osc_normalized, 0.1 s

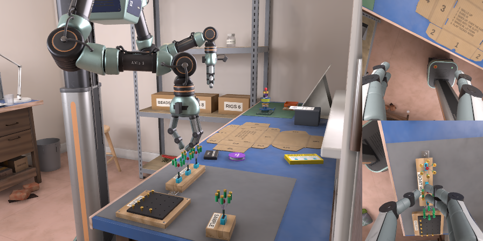R 328 -377 106, 0 0 -100, 92 -39 0, 7, tips 0 -13 145, 12 11 146, -12 12 147. L 420 313 209, 0 0 -100, 0 -100 0, 126, tips 0 75 145, 12 -74 147, -12 -74 147. Base. Camera 383 -1301 389, -7 97 -22, 100 6 -3

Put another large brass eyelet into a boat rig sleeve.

[-0.028, -0.109, 0.033, -0.002, 0.000, -0.055, 0.88, 0.000, 0.000, 0.000, 0.000, 0.000, 0.000, 0.000, 0.000, 0.000, 0.001, 0.003, -0.001, 0.000, 0.000, 0.000, -1.00, 0.000, 0.000, 0.000, 0.000, 0.000, 0.000, 0.000, 0.000, 0.000, 0.000, 0.000, 0.000]
